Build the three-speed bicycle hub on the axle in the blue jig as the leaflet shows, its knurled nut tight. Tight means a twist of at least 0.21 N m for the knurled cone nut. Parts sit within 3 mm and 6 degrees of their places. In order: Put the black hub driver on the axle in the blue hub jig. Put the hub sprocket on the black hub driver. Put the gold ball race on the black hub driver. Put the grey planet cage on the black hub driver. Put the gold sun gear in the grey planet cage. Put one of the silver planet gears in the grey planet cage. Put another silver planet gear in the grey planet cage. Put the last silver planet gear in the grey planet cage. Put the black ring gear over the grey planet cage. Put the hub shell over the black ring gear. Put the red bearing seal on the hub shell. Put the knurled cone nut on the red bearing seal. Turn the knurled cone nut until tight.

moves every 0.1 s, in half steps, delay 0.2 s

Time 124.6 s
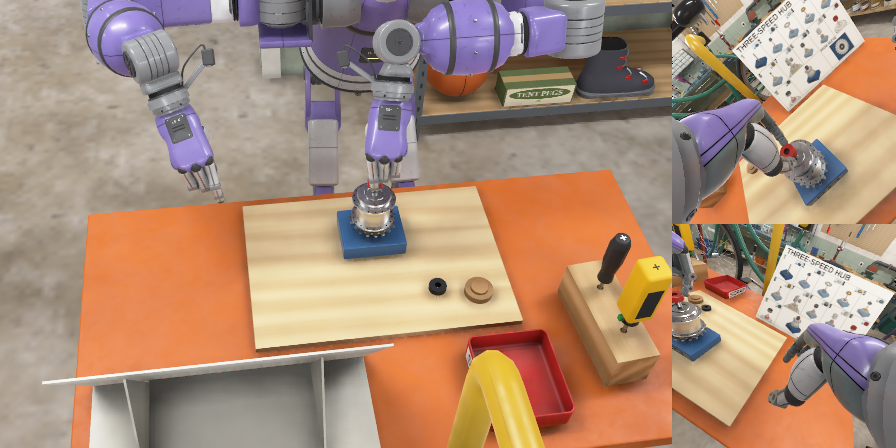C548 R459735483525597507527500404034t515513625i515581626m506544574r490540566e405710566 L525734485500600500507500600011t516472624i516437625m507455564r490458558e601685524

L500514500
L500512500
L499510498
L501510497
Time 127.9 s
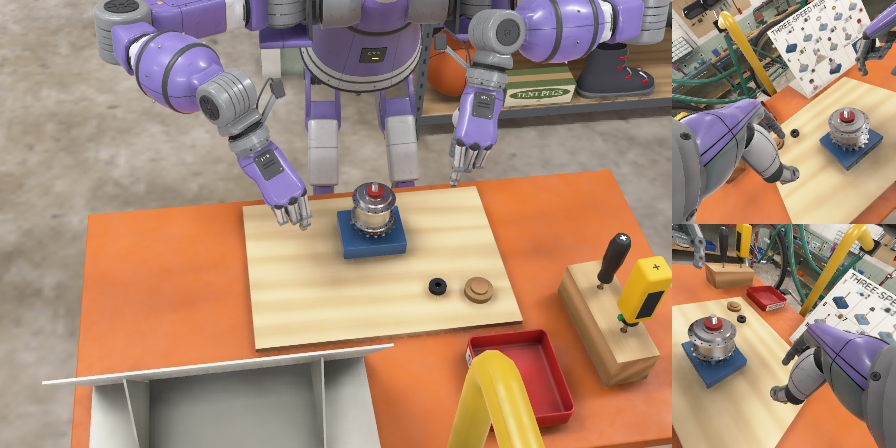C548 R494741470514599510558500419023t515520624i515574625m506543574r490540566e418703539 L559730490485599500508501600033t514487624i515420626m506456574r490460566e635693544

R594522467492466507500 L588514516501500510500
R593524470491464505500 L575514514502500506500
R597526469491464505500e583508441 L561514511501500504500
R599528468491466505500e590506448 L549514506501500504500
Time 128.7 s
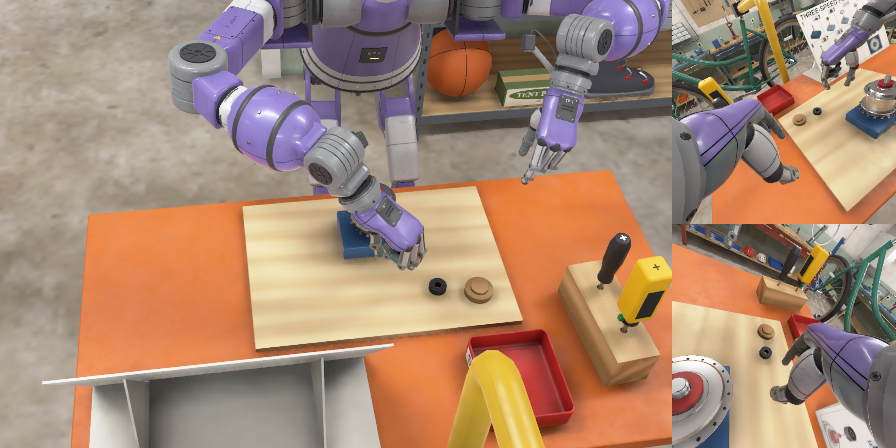C548 R535752457501600503591500458024t515520624i515574625m506543574r490540566e452705511 L588735496474596502508500600033t514487624i515420626m506456574r490460566e653706574

R555532487496492499500
R539530495498496501500
R521524499
R509518501
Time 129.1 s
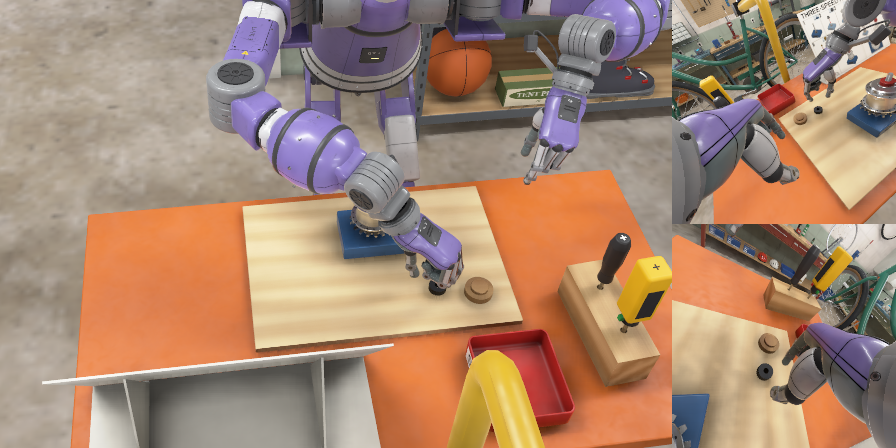C548 R549759453500600501594500466024t515520624i515574625m506543574r490540566e468710506 L589735496474597502508500600033t515487624i515420626m506456574r490460566e653706575

hold
R501504502
R500500500
hold
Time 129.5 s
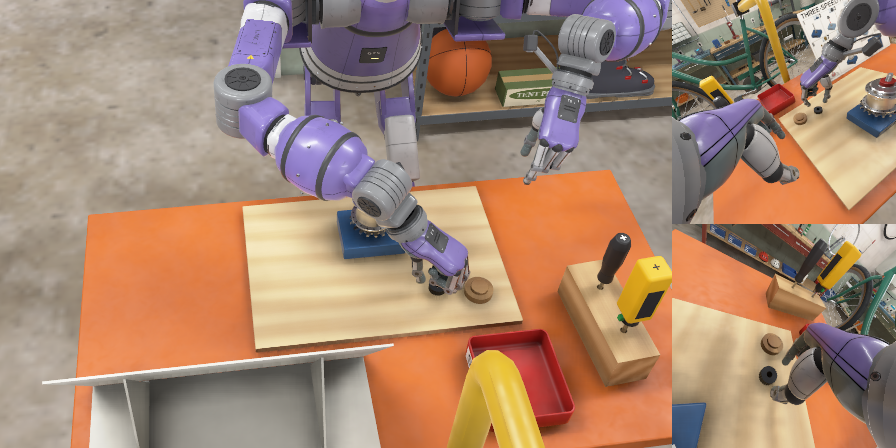C548 R551762454500600500594500467024t515520624i515574625m506543574r490540566e470712506 L589735496474597502508500600033t515487624i515420626m506456574r490460566e653706574

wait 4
R502506506e496496501
R503514509e494498502
R505518513
R505520513
R504520511
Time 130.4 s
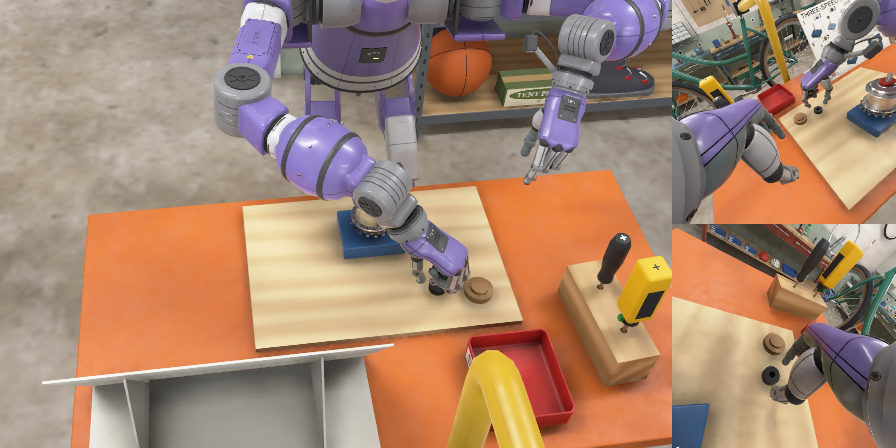C548 R551764455500600500594500467024t515520624i515574625m506543574r490540566e470712506 L589735496474597502508500600033t514487624i515420626m506456574r490460566e653706574

R502514506t500502500i500498500
Rt500505500i500495500
R500502500
Rt500504500i500495500
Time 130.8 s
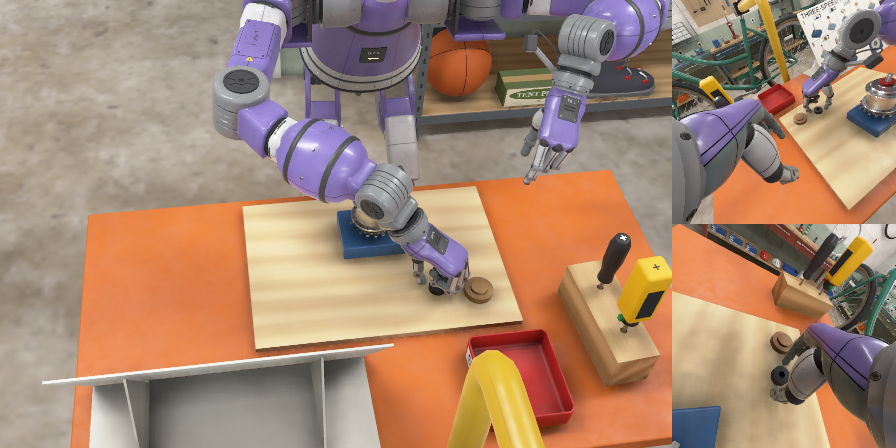C548 R552767457500600500594500467023t515520624i515574625m506543574r490540566e469714506 L589735496474597502508500600033t515487624i515420626m506456574r490460566e653706574

Rt500503500i500495500
Rt500503500i500495500
Rt500503500i500495500
Rt500499500i500499500
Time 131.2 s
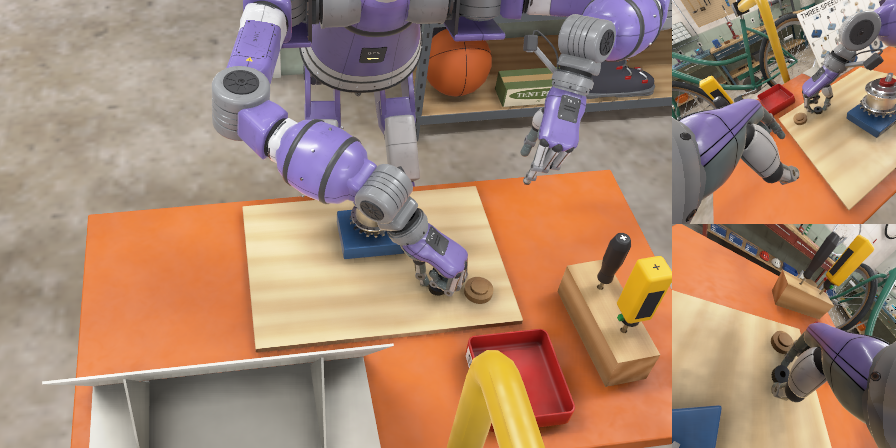C548 R552768457500600500594500467015t515525624i515568625m506543574r490540566e469714506 L589735496474597502508500600033t515487624i515420626m506456574r490460566e653706574

Rt500504499i501495499m500500499
Rt500508498i501491497m500500497r500500497
Rt500510498i501490497
Rt501510498m500500497r500500497
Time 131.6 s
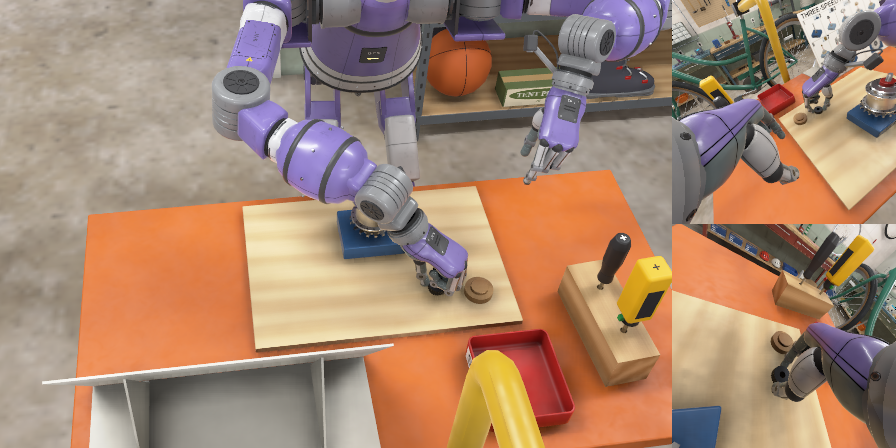C548 R552768457500600500594500467013t515526624i516566626m506543574r490540566e469714506 L589735496474597502508500600033t514487624i515420626m506456574r490460566e653706574

Rt501511498m500500497r500500497
R500498500m500500497
R500490500500498500500i501491498m500500497r500500497
R498478501500494500500
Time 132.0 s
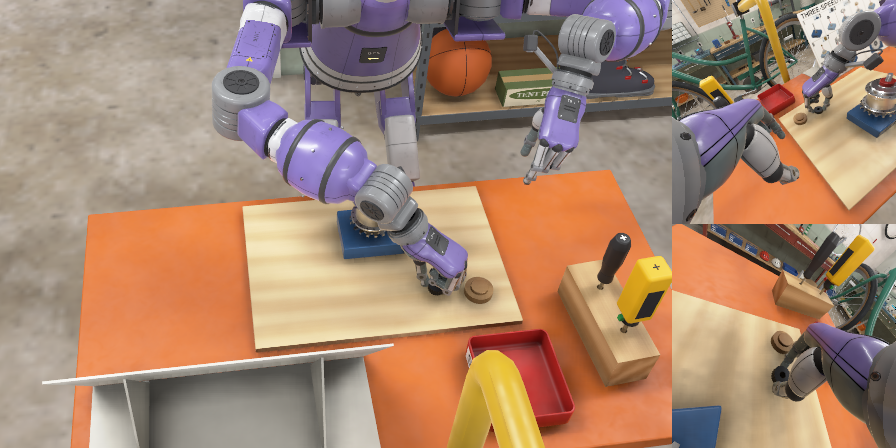C548 R552768457500600500594500467012t515527624i515565625m506544569r490540561e469714506 L589735496474597502508500600033t515487624i515420626m506456574r490460566e653706574

R497462503500490500500m500500497r500501497
R493448509500482500500
R486434515500474500500t501509498m500500497r500501498
R479430520500468500500e491472503
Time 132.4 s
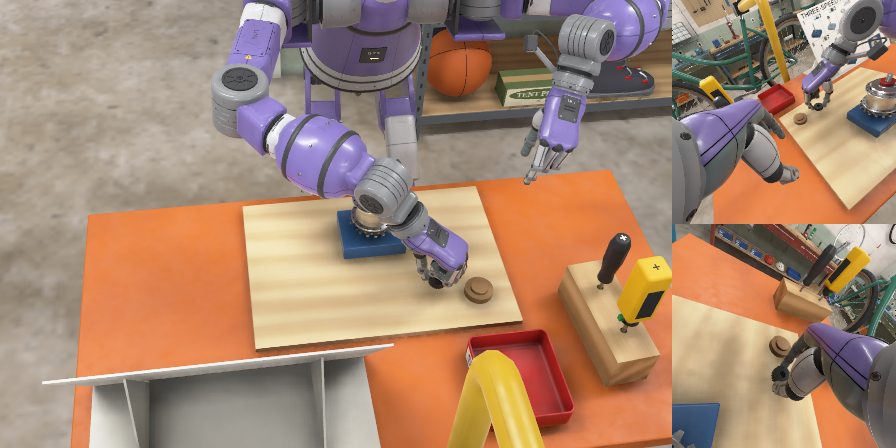C548 R551762457500600500596500472012t515528624i515566625m506544566r490541558e469713506 L589735496474597502508500600033t515487624i515420626m506456574r490460566e653706574

R473432526500464500500m500501498r500501499
R472440529500462500500
R471446531500462500500
R467452533502462499500
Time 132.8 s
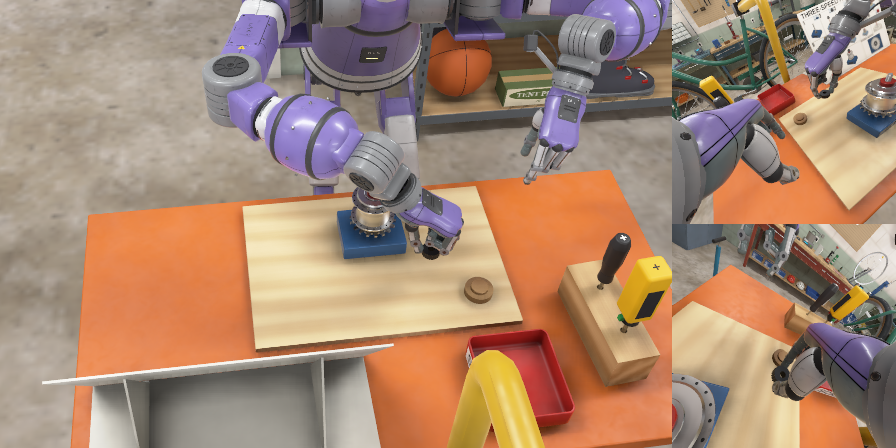C548 R547748462500600500600500495012t515528624i515566625m506544563r490542556e467708507 L589735496474597502508500600033t515487624i515420626m506456574r490460566e653706575

R464454538503462501500
R462458538501462502500
R460458543500462500500e479482507
R457460547502464499500e474482509
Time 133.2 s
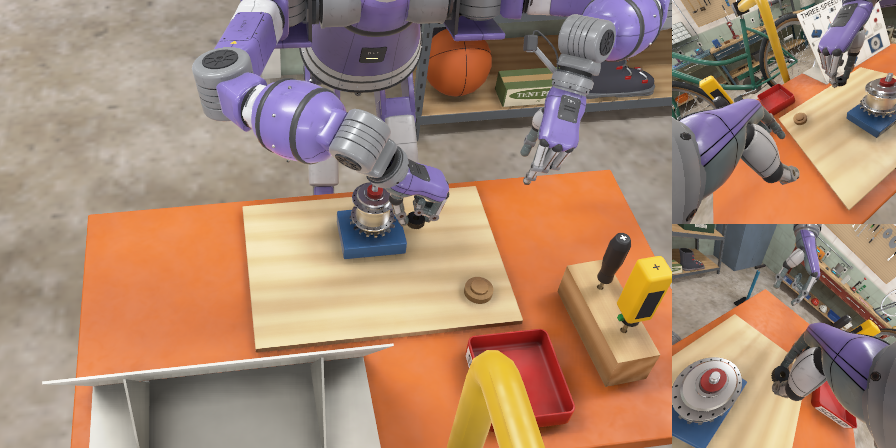C548 R540737469500600500597500523012t515528624i515566625m506545563r490542556e464705508 L589735496474596502508500600033t515487624i515420626m506456574r490460566e653706575

R455468547503468501500
R454478545501474502500
R461490539501482502500
R469502534503488501500
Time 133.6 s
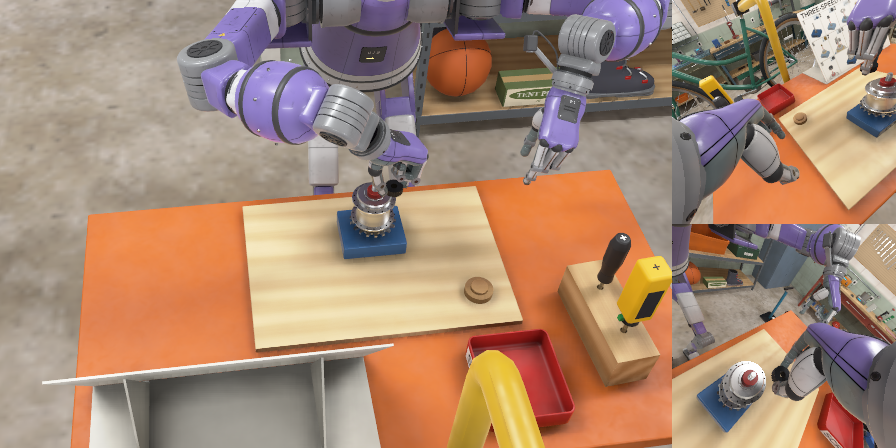C548 R530730479500600499589500546012t515528624i515566625m506545563r490542556e458702510 L589735496474596502508500600033t515487624i515420626m506456574r490460566e653706575

R482514521
R494514506
R498510501500500500500
hold
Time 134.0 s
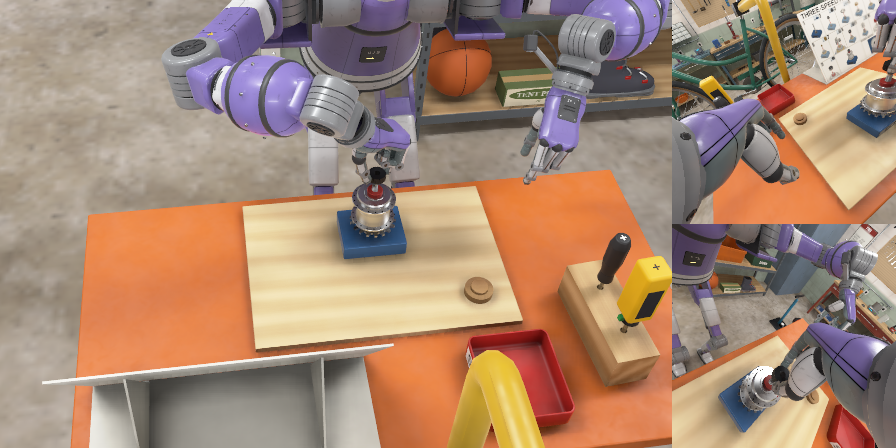C548 R525731485500600500585500553012t515528624i515566625m506545563r490542556e452703512 L589735496474596502508500600033t515487624i515420626m506456574r490460566e653706575

hold
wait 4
R500502500
R498504501
R498506501
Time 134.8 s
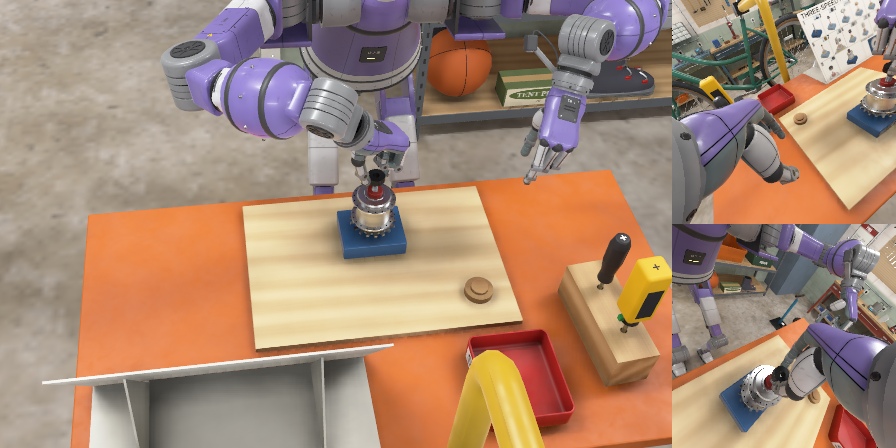C548 R525732485500600500585500553012t515528624i515566625m506545563r490542556e451704512 L589735496474597502508500600033t515487624i515420626m506456574r490460566e653706575

R500506500
R500508500
R500508500
hold
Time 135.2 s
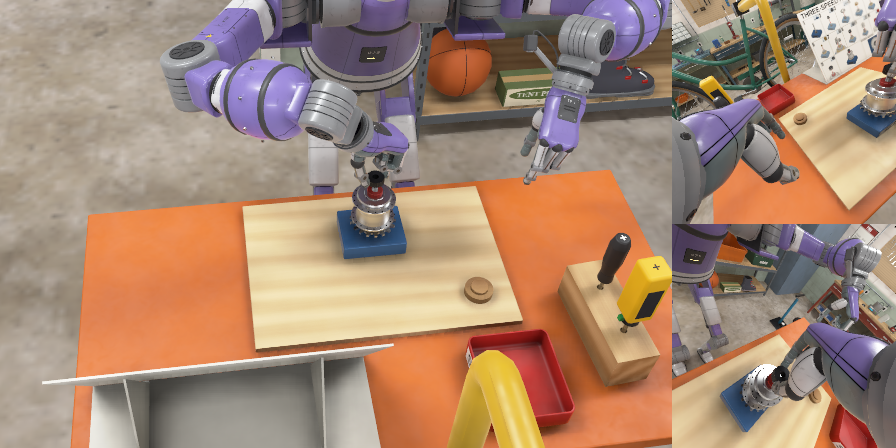C548 R524733485500600500585500553012t515528624i515566625m506545563r490542556e451705512 L589735496474597502508500600033t515487624i515420626m506456574r490460566e653706575

hold
hold
R500504500t502513496i502487496r500501499
R500508500i502486496
R500510500t502515496i502485496
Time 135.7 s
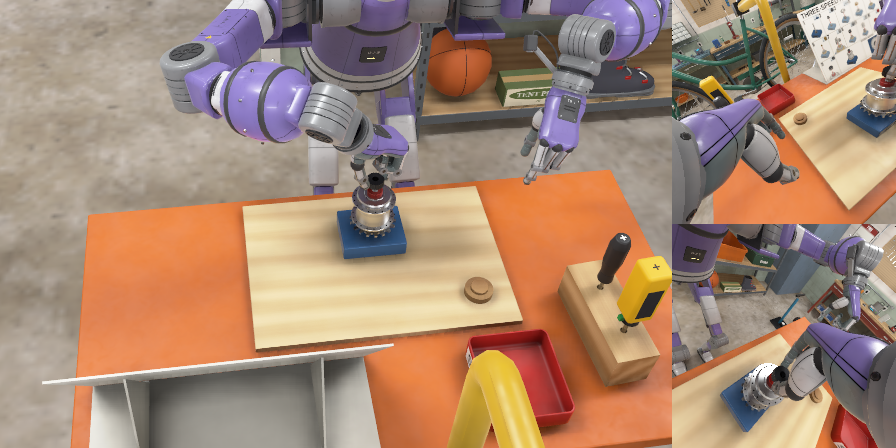C548 R524734485500600500585500553012t515528624i515566625m506545563r490542556e451705512 L589735496474597502508500600033t515487624i515420626m506456574r490460566e653706575

R500508500500506500500
R500504500500542500500e465492516
R500500500500578500500
R498500501500596500500
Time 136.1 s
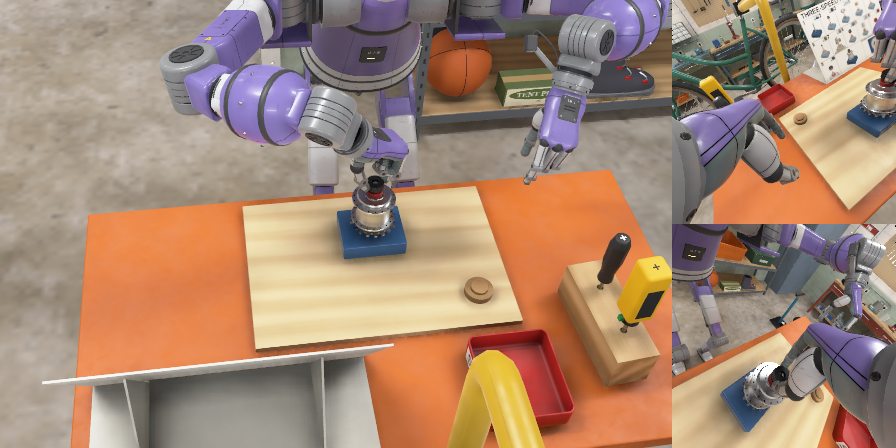C548 R524736485500600500586500552012t515528624i515565625m506545563r490543555e450706512 L589735496474597502508500600033t515487624i515420626m506456574r490460566e653706575

R500500500500602500500e442472541
R500500500500602500500
R500500500499600498500
R500500500499602498500e491458518
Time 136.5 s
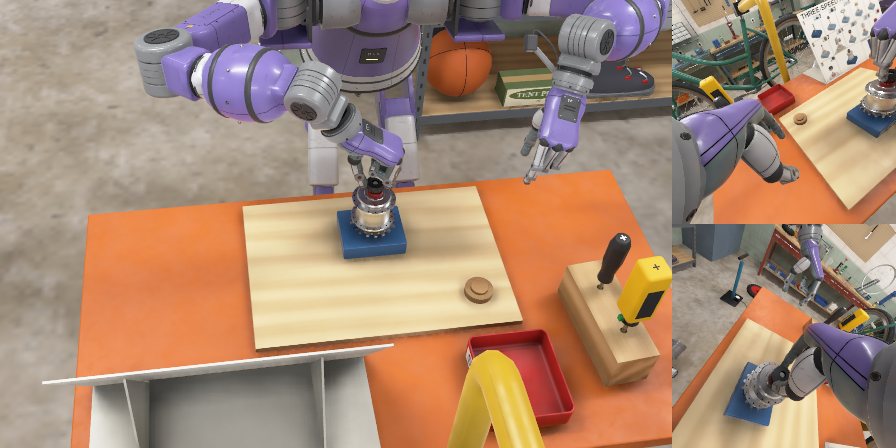C548 R525736485499600500599501490012t515528624i515565625m506545563r490543555e438702519 L589735496474596502508500600033t515487624i515420626m506456574r490460566e653706574

R500500500500600500500
R500502500498600501500
R500500500498602501500e551452482
R500500500498602501500
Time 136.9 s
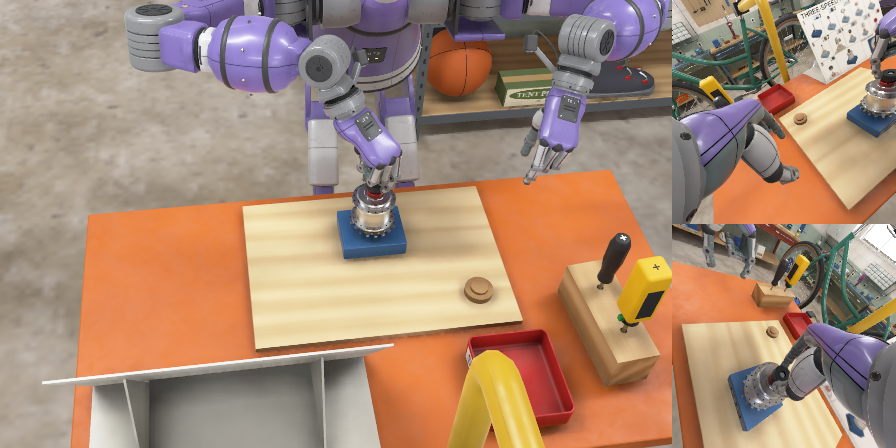C548 R525736485500600501567501426012t515528624i515566626m506545563r490543555e436694523 L589735496474597502508500600033t515487624i515420626m506456574r490460566e653706574

R500502500501602502500e584454473
R500500500501604502500
R498500501499602503500
R498500501499602503500e594480478
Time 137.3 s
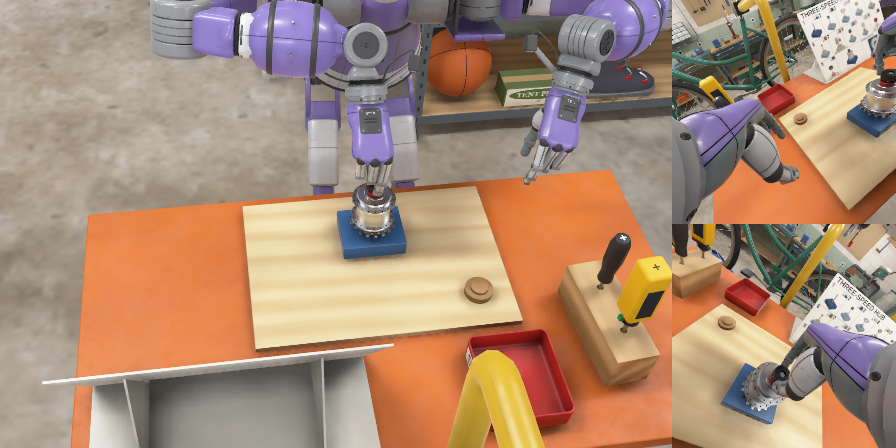C548 R525736485501600501500501400012t515528624i515566626m506545563r490543555e449685519 L589735496474597502508500600033t515487624i515420626m506456574r490460566e653706574

R500502500501594502500e587476489
R500500500501560502500
hold
hold
